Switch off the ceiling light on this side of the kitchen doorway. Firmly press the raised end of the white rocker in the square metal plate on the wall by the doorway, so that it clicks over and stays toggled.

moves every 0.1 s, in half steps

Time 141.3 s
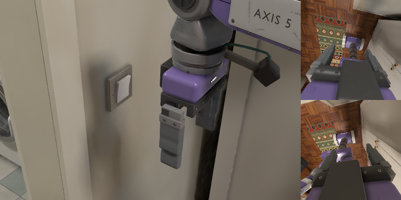C533 R588566414500600500554500584094e653532385 L517589355500600500554500584094e567538300

L500500500500500500460
L499502507503500503460
L497506523506500508460
L494510542511500517500
L490514561516500524460
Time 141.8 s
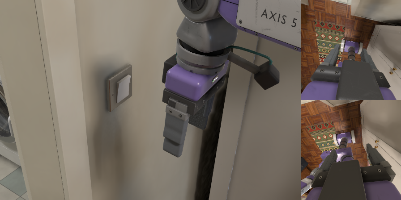C533 R588566414500600500554500584094e653532385 L516590362491599506554500584061e568537300

L487516572518500530460
L486516576520500531460
L483514576520500531460
L483514576520500528460
L482514578520500528463
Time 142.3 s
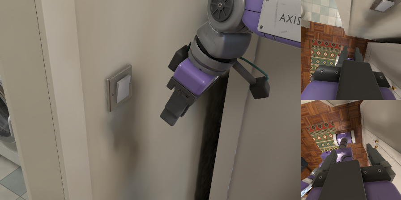C533 R588566414500600500554500584094e653532385 L511595383464590523554500584016e571537305

L480514579520500531500
L480514579520500531500
L477512579520500531500
L476512581520500531500
L476512581520500531500
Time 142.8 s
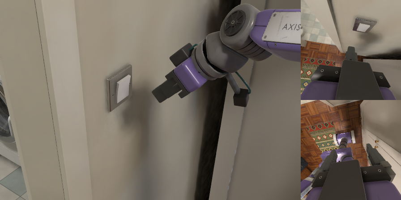C533 R588566414500600500554500584094e653532385 L505598405441571538554500584000e575540317

L476512581521500530500
L477510576520500528500
L482506564516500524500
L486504548511500517500
L490500527506500511500
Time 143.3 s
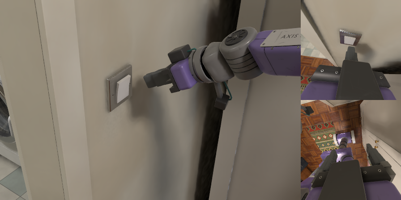C533 R588566414500600500554500584094e653532385 L501601422428552546554500584000e583547334

L494500508503500506500
hold
L500500500
hold
L493508501
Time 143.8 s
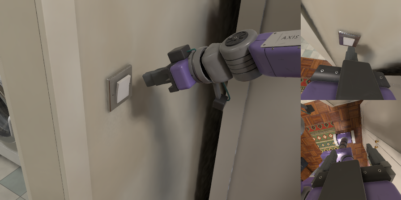C533 R588566414500600500554500584094e653532385 L500601422427550547554500584000e584549336

L480522503
L470530507
L463530511500502500500
L463522514
L470512513
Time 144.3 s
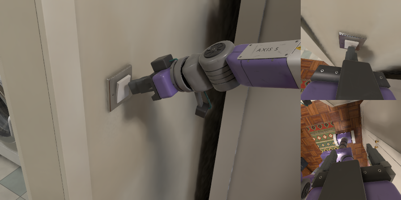C533 R588566414500600500554500584094e653532385 L491607425428550547555500584000e578555340

L479506510
L486504508
L490502507
L492502506
L492500506
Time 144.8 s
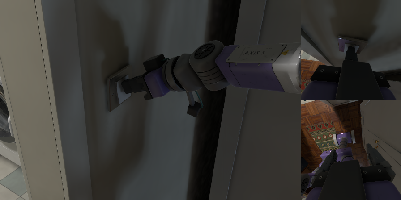C533 R588566414500600500554500584094e653532385 L488608427428550547555500584000e574558341

L492500506
L490500507
hold
hold
L507500496
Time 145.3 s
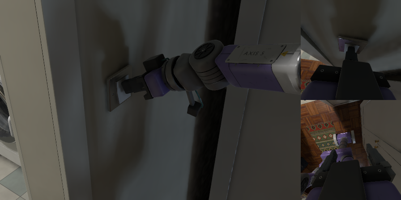C533 R588566414500600500554500584094e653532385 L488608427428550547555500584000e573559341

L528500483501500501540
L552496467500500500540
L571486455500500500540
L576480449500500500540
L572480451500500500540
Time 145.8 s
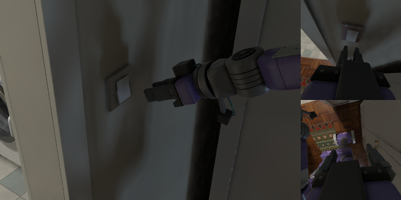C533 R588566414500600500554500584094e653532385 L503606418428550548555500583022e592548338

L562482458500500500540
L554484463500498500540
L540488472499498499540
L524492484499500499529
L510498493
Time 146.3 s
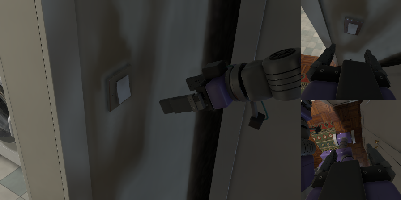C533 R588566414500600500554500584094e653532385 L516602409428550548555500583094e606542332

hold
hold
hold
hold
hold
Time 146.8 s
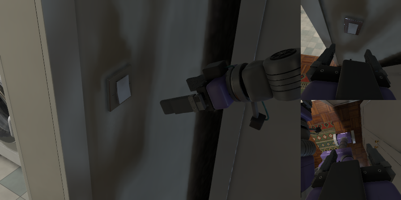C533 R588566414500600500554500584094e653532385 L516602409428550548555500584094e607542332

hold
hold
hold
hold
hold
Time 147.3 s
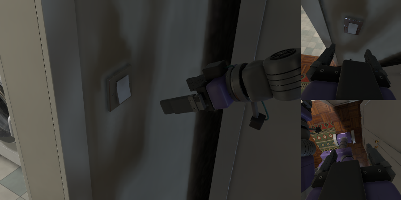C533 R588566414500600500554500584094e653532385 L516602409428550548555500584094e607542332

done
